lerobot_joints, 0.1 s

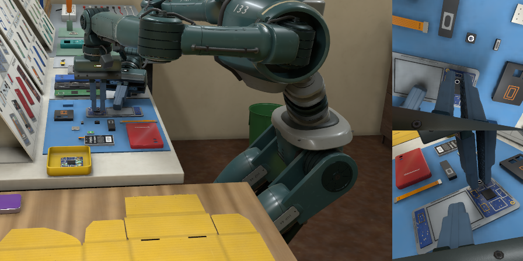R joints 81 51 -104 122 -111 11 4, 409 -5 18, 26 86 -43, 96 -29 1, 0. L joints 96 19 -96 91 -84 86 -19, 459 33 28, -1 0 -100, 100 -1 -1, 9. Torso joints 254. Base. Camera 507 1454 487, -19 -92 -34, -98 19 5
{"right_j1.pos": 81.2, "right_j2.pos": 50.7, "right_j3.pos": -104.3, "right_j4.pos": 122.0, "right_j5.pos": -111.2, "right_j6.pos": 11.0, "right_j7.pos": 4.5, "right_grip.pos": 0, "left_j1.pos": 95.5, "left_j2.pos": 18.9, "left_j3.pos": -95.6, "left_j4.pos": 91.0, "left_j5.pos": -84.3, "left_j6.pos": 86.3, "left_j7.pos": -19.0, "left_grip.pos": 8, "t1.pos": 254.0, "forward.pos": 0.0, "left.pos": 0.0, "turn_left.pos": 0.0}

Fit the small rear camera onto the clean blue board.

{"right_j1.pos": 81.0, "right_j2.pos": 50.0, "right_j3.pos": -105.2, "right_j4.pos": 121.2, "right_j5.pos": -111.0, "right_j6.pos": 12.4, "right_j7.pos": 4.5, "right_grip.pos": 0, "left_j1.pos": 95.2, "left_j2.pos": 15.5, "left_j3.pos": -96.5, "left_j4.pos": 85.3, "left_j5.pos": -81.2, "left_j6.pos": 90.9, "left_j7.pos": -21.4, "left_grip.pos": 7, "t1.pos": 253.1, "forward.pos": -0.1, "left.pos": -0.1, "turn_left.pos": 0.0}
